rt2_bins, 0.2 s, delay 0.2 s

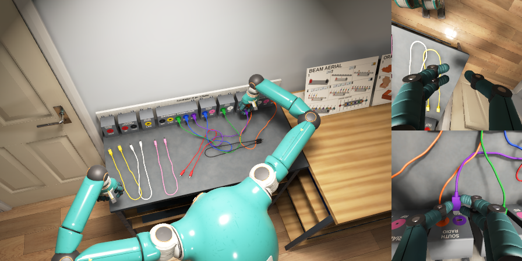R 468 -471 96, 2 3 -100, 30 95 4, 10, tips 0 -15 145, 12 13 146, -12 12 146. L 382 328 148, 1 -1 -100, 0 100 -1, 27, tips 0 23 146, 12 -21 147, -12 -21 147. Base. Camera -161 270 1384, 44 -29 -85, -53 -85 2

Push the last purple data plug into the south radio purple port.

0 132 128 124 128 127 129 255 128 128 128 128 128 128 128 128 128 128 128 128 128 128 128 201 128 128 128 128 128 128 128 128 128 128 128 128
